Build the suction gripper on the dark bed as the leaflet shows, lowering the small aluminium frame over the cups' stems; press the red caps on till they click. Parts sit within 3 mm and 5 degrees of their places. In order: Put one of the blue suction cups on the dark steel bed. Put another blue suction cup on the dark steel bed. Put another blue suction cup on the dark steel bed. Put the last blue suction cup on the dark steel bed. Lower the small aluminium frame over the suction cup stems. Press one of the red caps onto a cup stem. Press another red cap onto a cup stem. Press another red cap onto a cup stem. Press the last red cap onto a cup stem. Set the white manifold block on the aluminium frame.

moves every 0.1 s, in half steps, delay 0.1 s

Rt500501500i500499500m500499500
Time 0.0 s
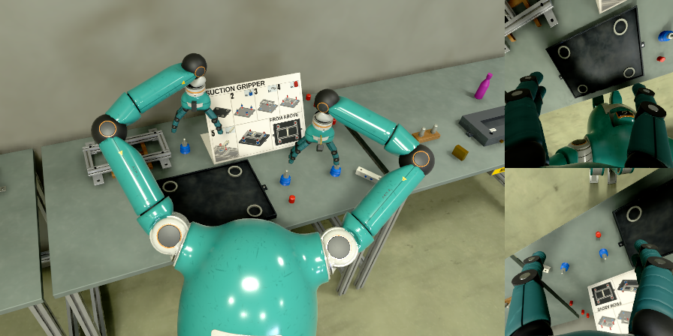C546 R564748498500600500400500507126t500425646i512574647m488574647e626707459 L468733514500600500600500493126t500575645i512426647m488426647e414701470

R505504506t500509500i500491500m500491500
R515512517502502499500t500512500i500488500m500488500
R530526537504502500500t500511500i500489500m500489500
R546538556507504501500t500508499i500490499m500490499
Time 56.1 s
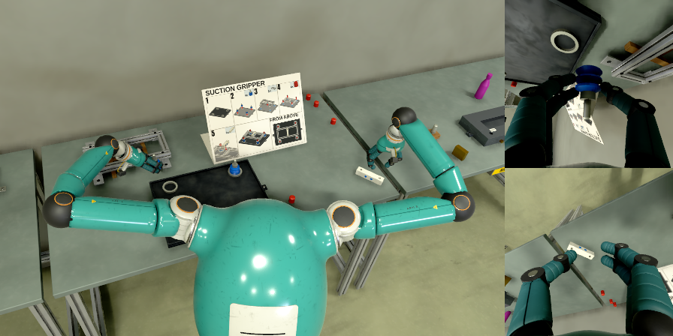C546 R628765513500599514400500501035t500473646i512525646m488526647e659733442 L431785521548575546431500572032t500525646i512474646m488478646e390729422

L540538482
L520532491
L507522497
hold
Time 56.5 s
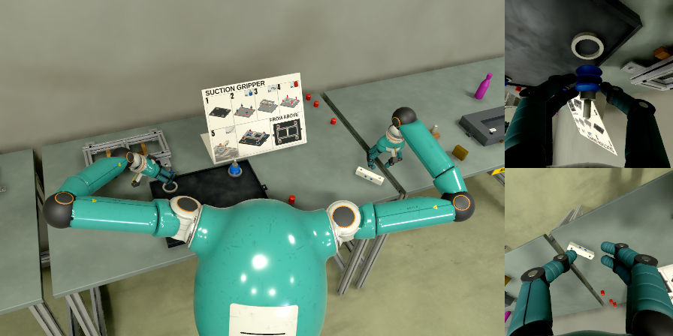C546 R628765513500599514400500501035t500473646i512525646m488526647e659734442 L439793518548575546431500572032t500525646i512474646m488478646e390728423

L500504500
hold
hold
hold
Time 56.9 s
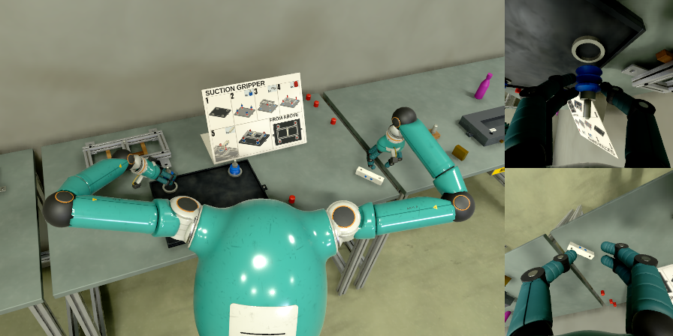C546 R628765513500599514400500501035t500473646i512525646m488526647e659734442 L439794518548575546431500572032t500525646i512474646m488478646e390728423

L499514498499500498500
L501528497
L501532497
L501530497498500501500
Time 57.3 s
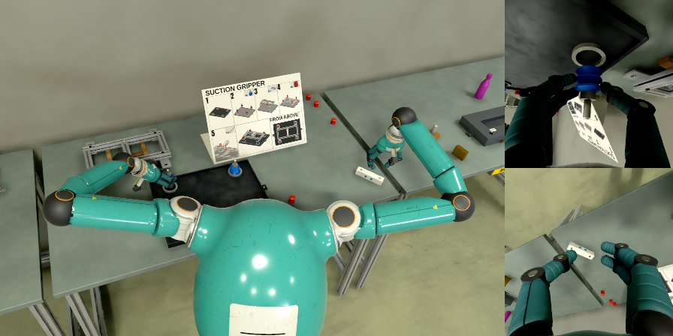C546 R628765513500599514400500501035t500473646i512525646m488526647e659734442 L439798518549574546431501572032t500525646i512474646m488478646e389728424

L501526497
L500522500
L500518500
L500516500
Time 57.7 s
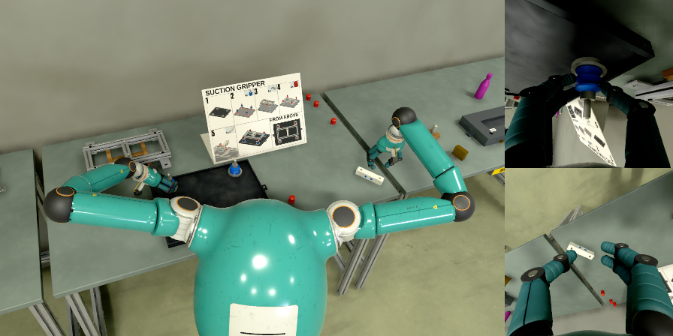C546 R628765513500599514400500501035t500473646i512525646m488526647e659734442 L439804518548575545431501572032t500525646i512474646m488478646e389728427

hold
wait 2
Lt500495498i500504499m500503499
Lt500501500i500501500m500501500
Lt500501500i500498500m500498500
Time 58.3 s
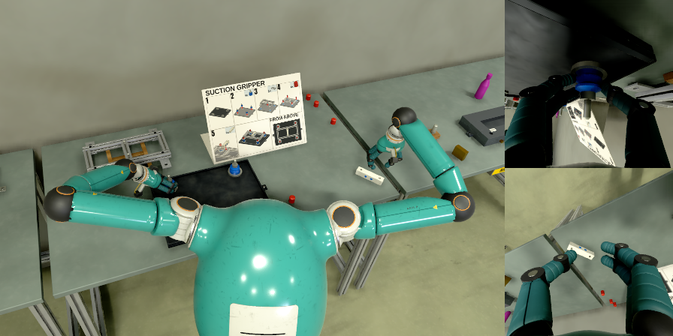C546 R628765513500599514400499501035t500473646i512525646m488526647e659734442 L439804518548575545431501572032t500525646i512474646m488478646e389728427

Lt500502500i500497500m500497500
Lt500503500i500495500m500495500
Lt500508500i500490501m500491500
Lt500508500i500487501m500491500
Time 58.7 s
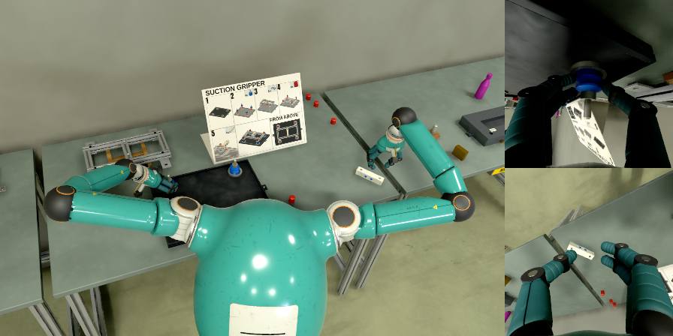C546 R628765513500599514400500501035t500473646i512525646m488526647e659734442 L439804518548575545431501572038t500529646i512473645m488474646e389728427

Li500486501m500493500
Li500496500m500496500
Li500503500
hold
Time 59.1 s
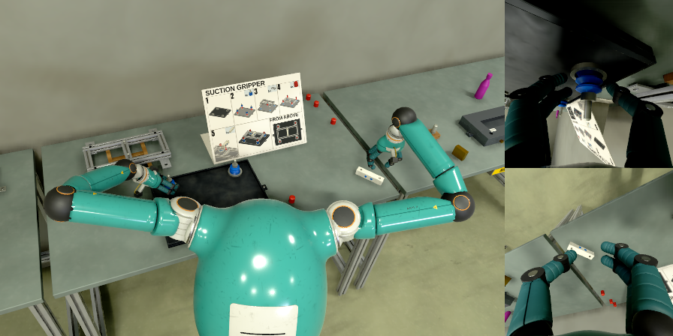C546 R628765513500599514400500501035t500473646i512525646m488526647e659734442 L439805517548575545431501572055t500535646i512461646m488466646e389728428

hold
hold
L500482500
L498462501
